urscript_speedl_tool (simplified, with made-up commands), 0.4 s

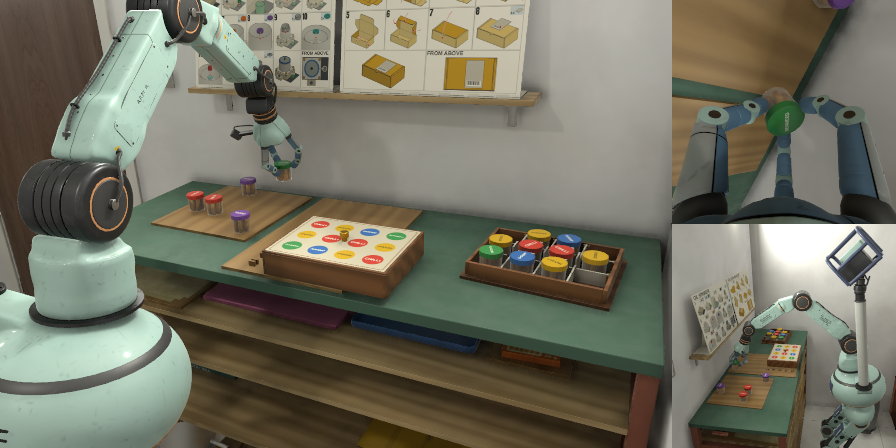R -161 413 1452, 15 92 37, 52 -39 76, 41, tips 0 -28 146, 25 13 146, -25 14 146. Base. Camera 535, -2 37 93, 100 5 0

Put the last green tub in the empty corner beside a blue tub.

speedl(in_tool([-0.237, 0.014, -0.031, 0.01, -0.18, 0.37]), a=5)
rq_move(208)
set_thumb([0.000, 0.000, 0.000])
set_index([0.000, 0.000, 0.000])
set_middle([0.000, 0.000, 0.000])
set_base([0.000, 0.000, 0.000])
